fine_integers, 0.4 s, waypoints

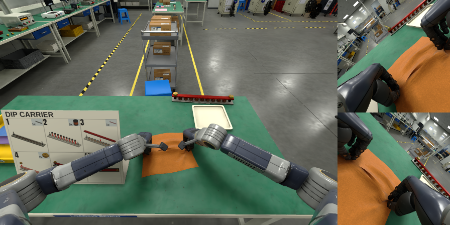R 518 -89 16, 0 3 -100, 93 36 1, 0, tips 16 31 125, 23 46 124, 3 47 125, -13 47 122, -28 49 109. L 502 94 15, 4 -2 -100, -100 6 -4, 0, tips 15 -29 123, 20 -41 122, 5 -45 124, -12 -47 122, -28 -49 109. Base. Head 0 43. Camera 115 -1 613, 73 0 -68, 0 -100 0
51762,-8938,1638,-17680,-25725,-451,0,1630,3148,12484,2268,4576,12416,339,4680,12512,-1266,4729,12174,-2802,4918,10936,50174,9392,1504,-21452,22772,-691,0,1539,-2864,12329,2024,-4140,12229,480,-4497,12423,-1248,-4687,12155,-2797,-4887,10873,0,0,0,4,7495

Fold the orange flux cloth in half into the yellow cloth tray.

51791,-8950,2198,-17689,-25718,-452,0,1705,5182,11827,2003,3771,12070,447,4214,12283,-1265,4789,12174,-2792,4914,10936,50054,9484,1969,-21463,22750,-673,0,1686,-4198,11949,1952,-3804,12111,489,-4220,12285,-1247,-4680,12156,-2793,-4892,10872,4,23,2,23,7497
